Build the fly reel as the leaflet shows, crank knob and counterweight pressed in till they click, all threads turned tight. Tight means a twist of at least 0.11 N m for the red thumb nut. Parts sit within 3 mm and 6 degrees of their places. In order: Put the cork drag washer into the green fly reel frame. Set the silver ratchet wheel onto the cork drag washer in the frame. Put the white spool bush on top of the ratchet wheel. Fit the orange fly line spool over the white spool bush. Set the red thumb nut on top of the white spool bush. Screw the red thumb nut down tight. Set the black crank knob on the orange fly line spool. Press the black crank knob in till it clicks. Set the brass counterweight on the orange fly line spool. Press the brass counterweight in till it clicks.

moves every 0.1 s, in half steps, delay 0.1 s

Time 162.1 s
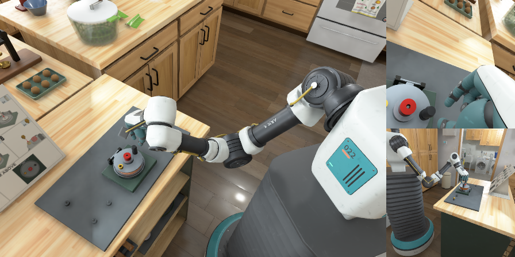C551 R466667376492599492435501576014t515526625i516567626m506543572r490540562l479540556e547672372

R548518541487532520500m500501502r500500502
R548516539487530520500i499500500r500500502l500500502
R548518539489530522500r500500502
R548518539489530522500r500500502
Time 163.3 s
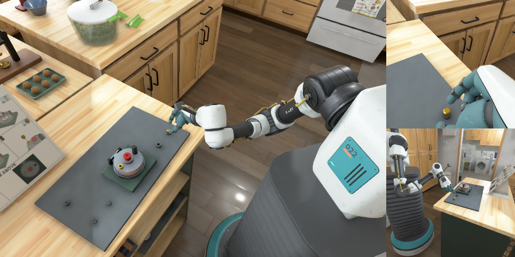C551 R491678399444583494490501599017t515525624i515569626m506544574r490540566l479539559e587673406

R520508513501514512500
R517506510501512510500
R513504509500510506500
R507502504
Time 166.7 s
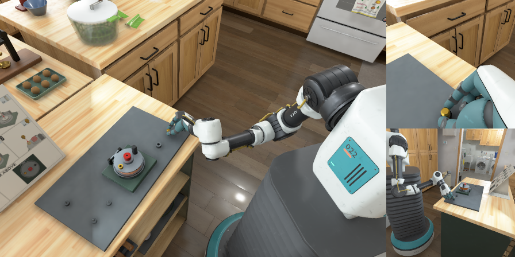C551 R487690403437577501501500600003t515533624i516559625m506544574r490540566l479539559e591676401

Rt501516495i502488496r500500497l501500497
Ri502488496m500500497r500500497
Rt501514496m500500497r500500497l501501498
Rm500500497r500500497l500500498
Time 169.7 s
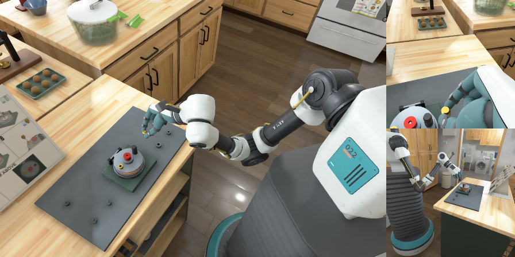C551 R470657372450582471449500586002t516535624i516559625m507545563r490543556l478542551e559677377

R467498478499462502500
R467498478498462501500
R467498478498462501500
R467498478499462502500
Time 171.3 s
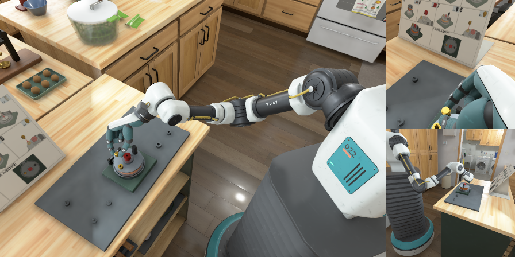C551 R449669361487577438402500521002t515535624i516558625m507545563r490543556l478542551e552664404

R499502498501498502500
hold
R504496499
hold
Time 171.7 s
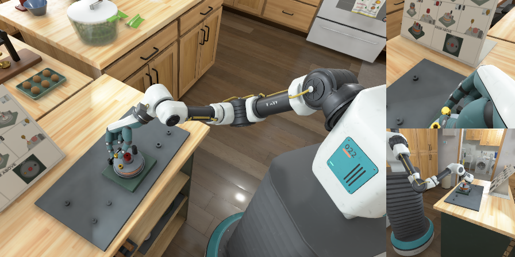C551 R449670360487577438402500520002t515535624i516558625m507545563r490543556l478542551e552664404

R503498497
R505500495
R508500490
R508500490
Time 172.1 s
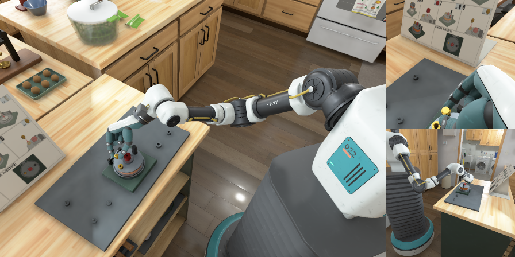C551 R449670360487577438402499520002t515535624i516558625m507545563r490543556l478542551e553665404

R508500490
R508500490
R508500490
R508500492
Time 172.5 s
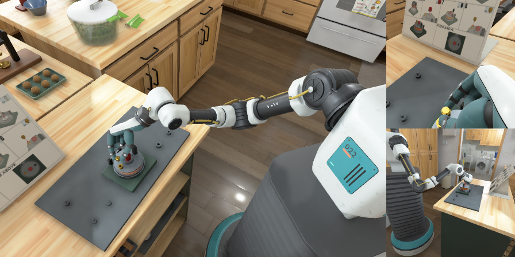C551 R450671358487577438402499520002t515535624i516558625m507545563r490543556l478542551e554666402

R508502492
R508502490
R508500490
R508500490
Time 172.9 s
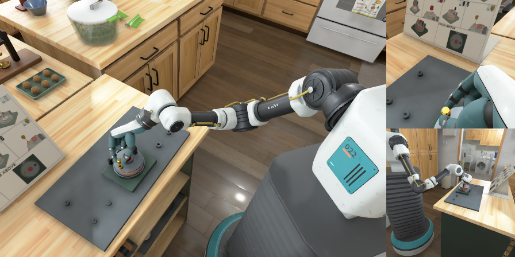C551 R452672356487577438402499520002t515535624i516558625m507545563r490543556l478542551e555667401

R506502492
R503504497t502513496
R502506499
R502508499
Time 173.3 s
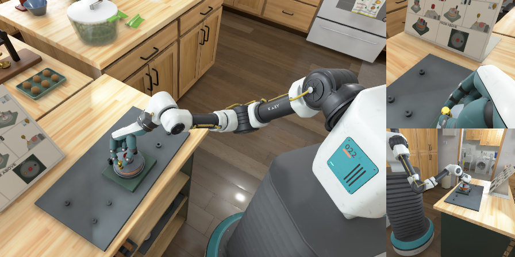C551 R452674356487577438402499520002t516535624i516558625m507545563r490543556l478542551e555668400

R503508497
R503508497
R501508498
R502496499
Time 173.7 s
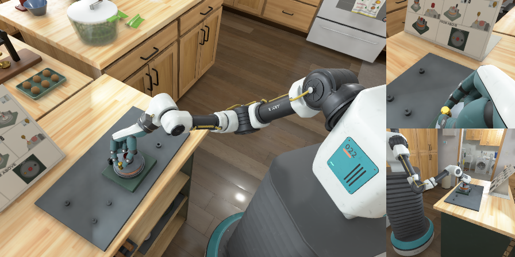C551 R452675356486577438402499520002t517535624i516558625m507545563r490543556l478542551e556669400

R502494499
hold
hold
hold
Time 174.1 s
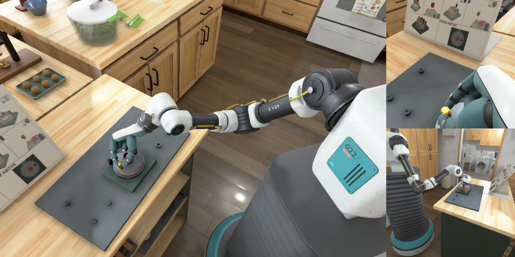C551 R452674356487577438402500520002t516535624i516558625m507545563r490543556l478542551e556668400

hold
R501488498
R501478498
R501472498
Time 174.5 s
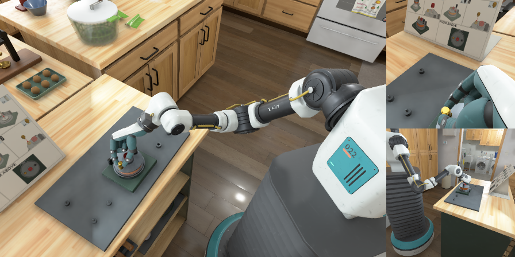C551 R452673356487577438402500520002t516535624i516558625m507545563r490543556l478542551e555668400

R501476498
R501484498
R502492499
hold
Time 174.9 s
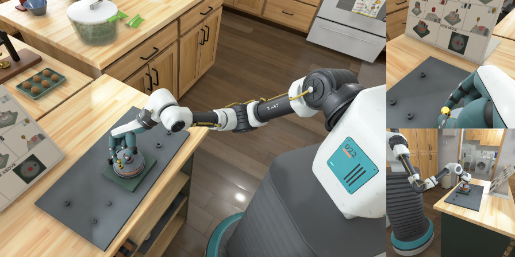C551 R452670356487577438402499520002t516535624i516558625m507545563r490543556l478542551e554667401

hold
hold
Rt500514496
hold
R503496497
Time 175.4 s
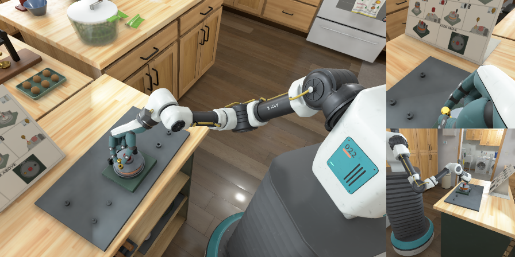C551 R452670356487577438402499520002t516535624i516558625m507545563r490543556l478542551e554667401

hold
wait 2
R502498499499500498500
R502502499
R500504500
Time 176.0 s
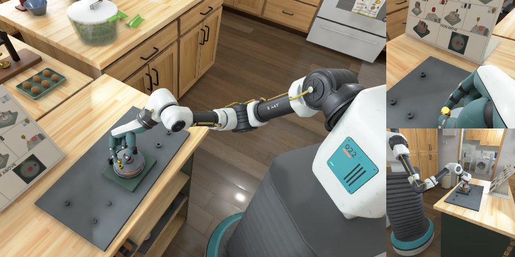C551 R452670356487577438402500520002t515535624i516558625m507545563r490543556l478542551e554667401

R499506498
R499506498
R499504498
R499504498
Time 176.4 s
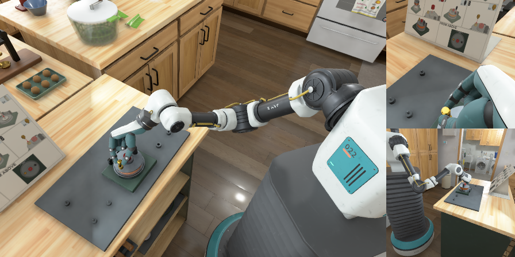C551 R452672356487577438402501520002t515535624i516558625m507545563r490543556l478542551e554668400

R500506500
R502508499
R502508499
R501508498
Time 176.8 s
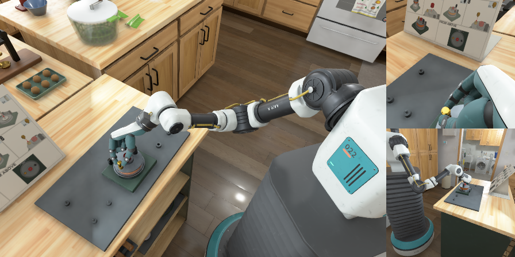C551 R452674356487577438402500520002t515535624i516558625m507545563r490543556l478542551e555668400

R501508498
R503504497
hold
hold
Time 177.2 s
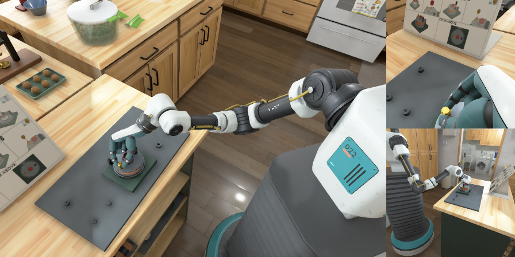C551 R452676356487577438402500520002t515535624i516558625m507545563r490543556l478542551e555669399

hold
Rt500507498i501494498
Rt500499500i500499500
Rt500498500i500502500
Rt500496500i500504500
Rt500496500i500504500
hold
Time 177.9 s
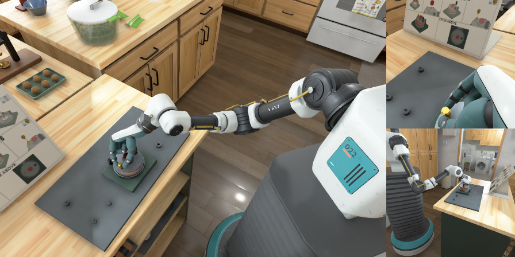C551 R452676356487577438402500520007t515532624i516561625m507545563r490543556l478542551e556669399

Rt500497500i499502500m500499505r500498504l500498504
Rm500499504r500499504l500499503
R502492499i500501500m500499508r500498507l501498506
R502482499i500501500m500500505l501500503
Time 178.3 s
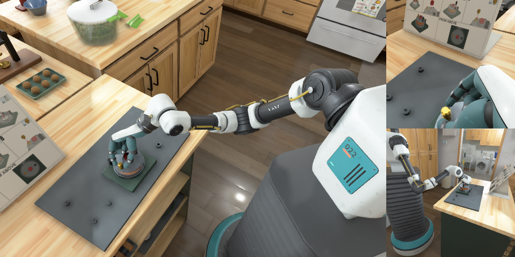C551 R452676356487577438402500520011t515528624i515564625m507544566r490541559l478541554e555669399

R501474498m500500503r500500504l500500503
R501472498m500500502r500500502l500500502
R501476498506500498500t500505500i500496500m500500504r500500503l501499503
R501484496514500498500
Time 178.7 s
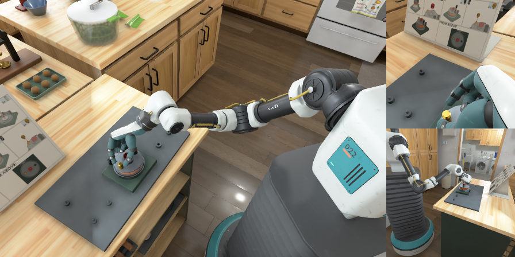C551 R452672356487577438402500520011t515528624i515565625m507544571r490541564l478540558e553667400

R500492494524500496500t500505500i500496500
R500494492531500494500t500505500i501495500
R500494492535500493500t500504500
R500494492537500492500t500504500i501495500
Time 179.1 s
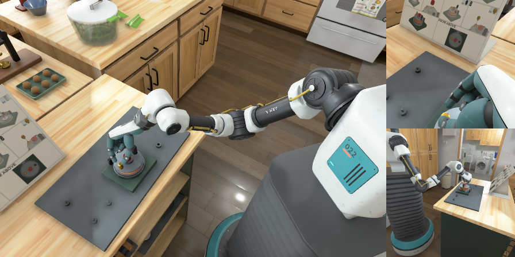C551 R451671356490587452402500521002t515535624i516560625m507544574r490541566l479539559e548669387

R500494492535500493500t500505500i500495500
R500494492533498493500t500505500i500495500
R500496494531498494500t500505500i500495500
R502494493529500494500t500502499i500498499
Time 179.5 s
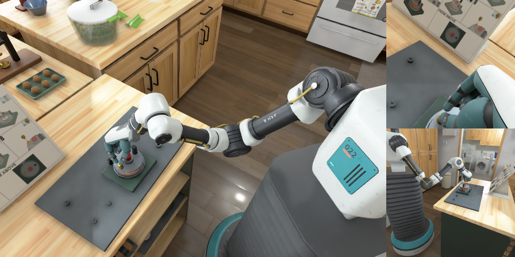C551 R451671355495597475402500520000t515540625i516554626m507544574r490541566l479539559e543669372

R502494493528500495500t500508497i501492497m500500499r500500499l500500499
R502494493524500496500t501514495i502486495m500500497r500500497l500500497
R500496494520500497500i502486495l501500497
R501498496518500497500t501504499i501495499m500500497r500500497
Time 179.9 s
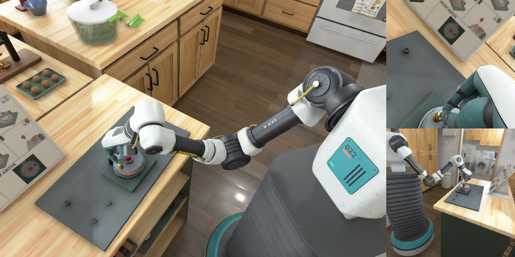C551 R451670355499600492402500520000t515542624i516552625m507544572r490541564l479539558e541667361

R501498498512500497500t501503499i501497499m500500497r500500497l501500498
R501496498506500498500m500500497l500500498
Rm500500497r500501498l500501498
hold
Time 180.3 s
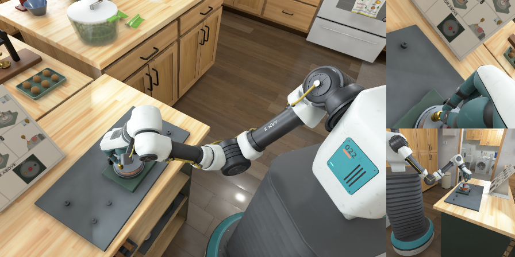C551 R451670355500600500402501520000t515541624i517553626m507544569r490540561l479539555e540667358

R504496499l500501500
hold
R504502499
R502508499m500500501
R502512499
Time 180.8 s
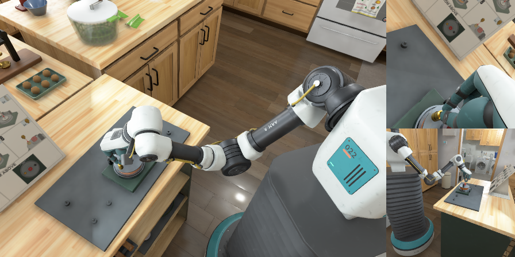C551 R451671355500600500402500520000t515541624i517553626m507544568r490541561l479540555e540667359

R502512499
R503512497t500506498i501494498
R504516499i501493497
R502520499t500506498
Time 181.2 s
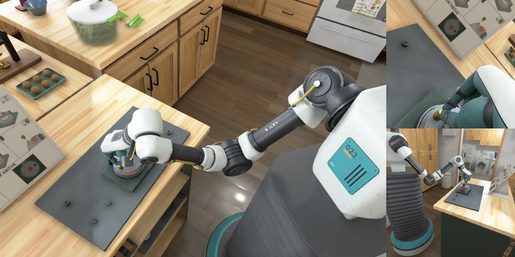C551 R451673355499600499402500520000t515542624i517553626m507544568r490541561l479540555e541668359

R502524499
R502528499
R502530499t501507498i501492498
R502532499
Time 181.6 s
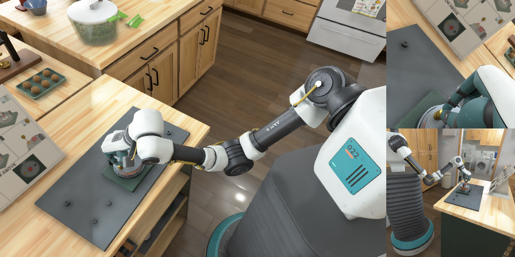C551 R451673355498600499402499520000t515542624i517553626m507544568r490541561l479540555e542668359

R502534499
R502536499
hold
hold
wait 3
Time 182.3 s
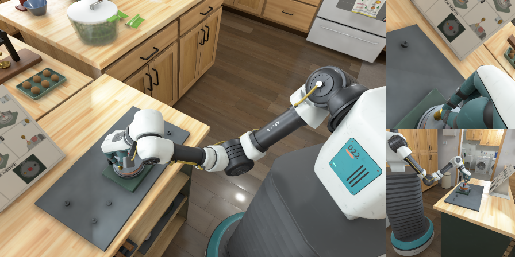C551 R451673355498600499402498520000t515543624i517553626m507544568r490541561l479540555e542668359

hold
R502538499
hold
hold
R502536499
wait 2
R502516499500500494500
R502492499500500492500i501492497r500500501l500500501
R503464503t500496501i500502500m500500502r500500502
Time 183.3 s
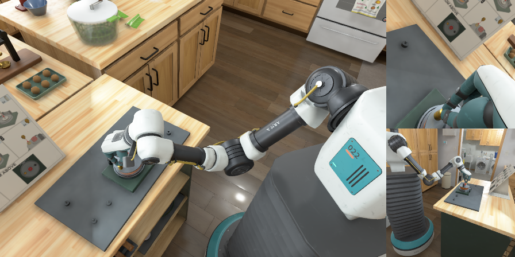C551 R451673355500600499402500520000t515543624i517553626m507544568r490541561l479540555e540667359

R510438506t499477502i498521501m500500504r500499503l501498503
R522434513502500499500t500466500i498531500m499500505r500498503l501498503
R533446522t500468499i498531499r500499503l501499503
R532460529l500500502
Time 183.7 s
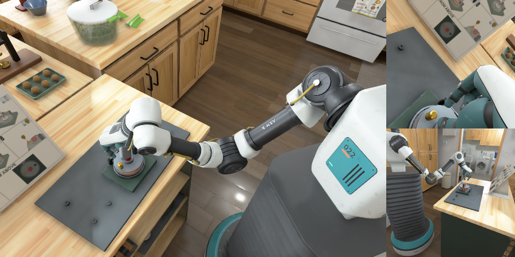C551 R453663357502600500402502520026t515518626i515575627m506544573r490540564l479539558e537664361

R528468528t500492499i500508499m500500501
R523474523502500499500r500500501
R519478516
R512486507
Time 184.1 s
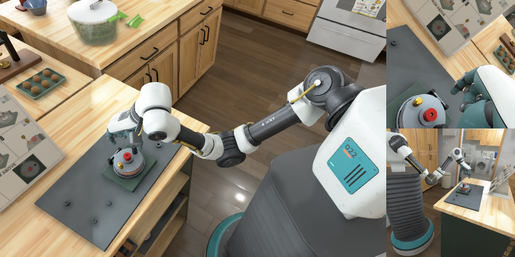C551 R458657363502600500402502520045t515505624i515588625m506544574r490540566l479539559e536664365

hold
hold
hold
hold
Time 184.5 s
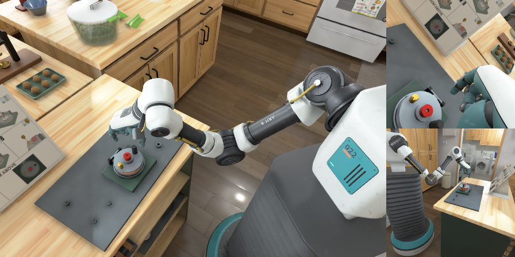C551 R459656363502600500402502520046t515505624i515588625m506544574r490540566l479539559e536664366

hold
hold
hold
hold
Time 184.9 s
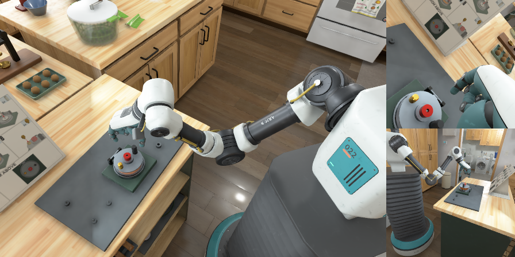C551 R459656363502600500402502520046t515505624i515588625m506544574r490540566l479539559e536664366

hold
hold
hold
hold
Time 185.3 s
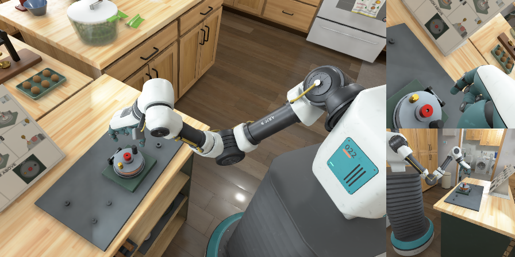C551 R459656363502600500402502520046t515505624i515588625m506544574r490540566l479539559e536664366

done
